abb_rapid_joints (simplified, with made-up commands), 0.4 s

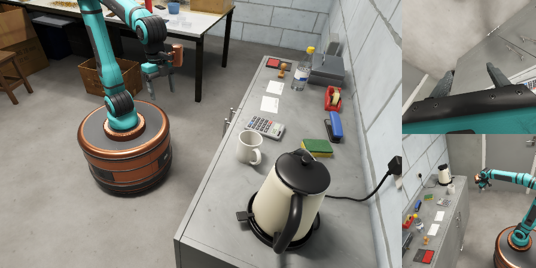R joints -18 -13 114 -1 69 0, 534 155 953, 17 5 -98, -32 95 -1, 79. Camera 1290 -22 1436, -68 31 -67, 39 92 3
MoveAbsJ [-18.4,-13.2,113.7,-0.5,69.0,0.0], v10, fine, tool0;
g_MoveTo 79.0;

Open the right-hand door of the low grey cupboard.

MoveAbsJ [-27.5,-12.2,119.5,1.4,54.7,-3.6], v300, fine, tool0;
g_MoveTo 67.0;
